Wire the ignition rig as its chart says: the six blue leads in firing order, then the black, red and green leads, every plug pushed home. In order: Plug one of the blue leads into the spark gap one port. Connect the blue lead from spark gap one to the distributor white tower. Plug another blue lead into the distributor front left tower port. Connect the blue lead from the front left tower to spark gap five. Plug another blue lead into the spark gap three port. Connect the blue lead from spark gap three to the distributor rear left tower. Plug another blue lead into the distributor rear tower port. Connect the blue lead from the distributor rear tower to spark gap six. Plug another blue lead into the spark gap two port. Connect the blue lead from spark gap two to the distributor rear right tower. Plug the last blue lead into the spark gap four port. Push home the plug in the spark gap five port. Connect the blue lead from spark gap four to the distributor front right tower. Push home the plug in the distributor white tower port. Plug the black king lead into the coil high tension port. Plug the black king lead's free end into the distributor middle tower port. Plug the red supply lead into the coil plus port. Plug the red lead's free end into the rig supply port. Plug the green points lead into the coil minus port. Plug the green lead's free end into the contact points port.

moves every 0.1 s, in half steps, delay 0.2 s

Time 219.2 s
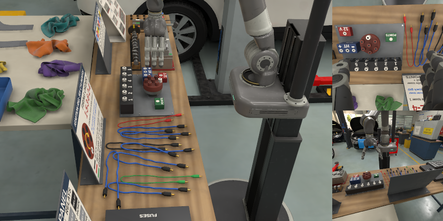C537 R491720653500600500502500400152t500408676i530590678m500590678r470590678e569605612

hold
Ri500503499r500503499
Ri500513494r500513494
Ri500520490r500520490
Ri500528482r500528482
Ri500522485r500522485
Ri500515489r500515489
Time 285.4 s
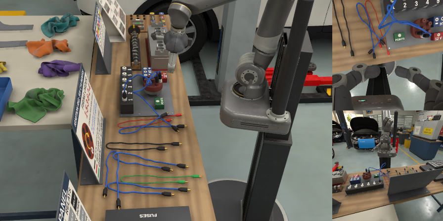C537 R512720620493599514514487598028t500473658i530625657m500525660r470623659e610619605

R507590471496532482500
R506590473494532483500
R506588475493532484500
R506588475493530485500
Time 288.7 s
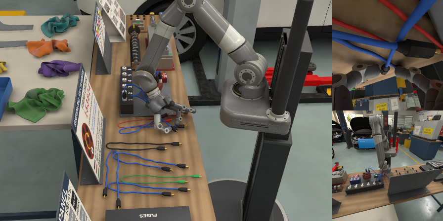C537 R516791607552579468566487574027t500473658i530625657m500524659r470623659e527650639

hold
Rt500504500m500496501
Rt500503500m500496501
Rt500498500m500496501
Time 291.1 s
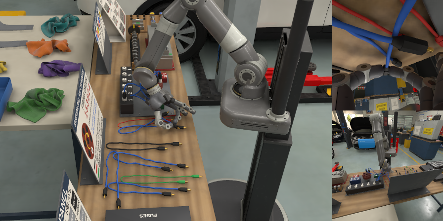C537 R517786606552580468566487574009t500480658i530604672m500512659r470606671e530646638

Ri500495502r500495502
hold
Ri500497501r500496502
R505498502r500496501
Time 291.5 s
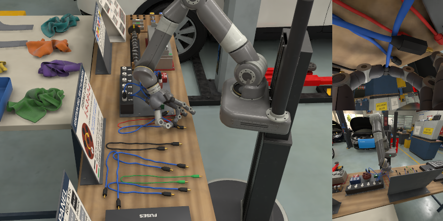C537 R517785606552579468566487574009t500480658i530598675m500512660r470600674e530646637

R515496504
R532492508
R554488513
R562478521501500502500
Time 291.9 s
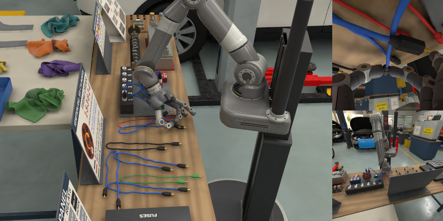C537 R518785606552579468566487574009t500480658i530595676m500512660r470594676e531645637

R551466525505496506500
R528450527509490511500
R497434532514484516500
R473422538516480521500
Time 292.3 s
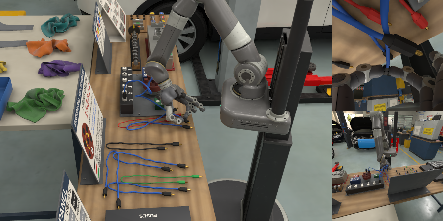C537 R529780611550581470565488575009t500480658i530595676m500512660r470594676e541637636

R463418539517480523500
R461416540517480523500
R461416540516480526500
R459418540514480527500
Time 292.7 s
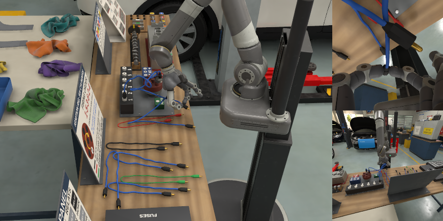C537 R525765619539591485557489582009t500480658i530595676m500512660r470594676e560625626

R462418541514480527500
R460420542514480527500
R459428545514478527500
R458442552511478526500
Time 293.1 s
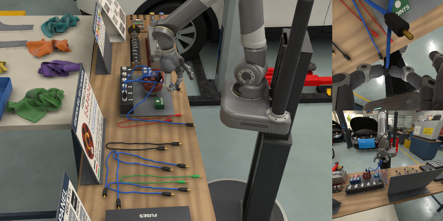C537 R516746628520598500546490588009t500480658i530595676m500512660r470594676e580619616

R452464563510476526500
R449482573507474525500
R449494578505472526500
R447500578505472526500
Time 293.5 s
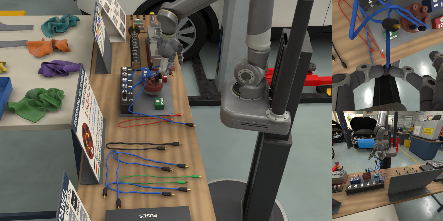C537 R506734640499599510532490594009t500480658i530595676m500512660r470594676e590618611

R446502581505474526500
R446502581503474525500
R446502581501474526500
R448502580499472527500
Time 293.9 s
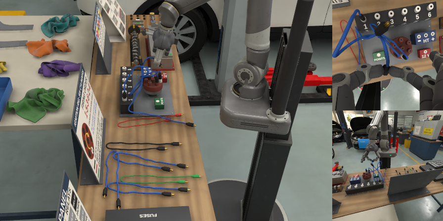C537 R494733657479597511513492599009t500480658i530595676m500512660r470594676e587618615

R449504578499474527500
R449506573499474527500
R453514561496474526500e464516567
R453524547495472524500
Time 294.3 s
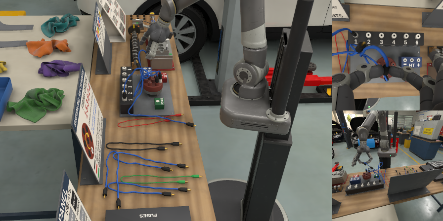C537 R482733674460592504493493600009t500480658i530595676m500512660r470594676e579619623

R457530537494472525500
R457534526491470524500
R458536523490470522500
R456536524490470522500
